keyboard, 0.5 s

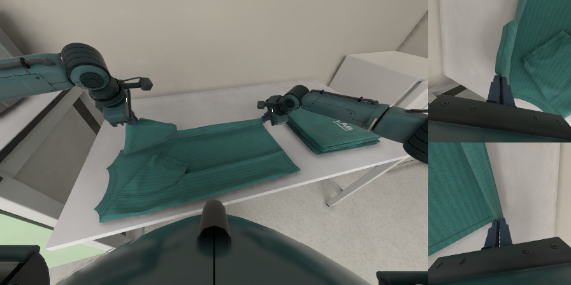R 237 403 550, -14 81 56, -20 -58 79, 4. L -260 284 375, -11 91 41, 23 43 -88, 4. Base. Head 0 46. Camera 463, 0 72 70, 100 0 0

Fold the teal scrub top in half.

R> d11 w12 x2 L> d10 w13 x1 B -15 10 0.1
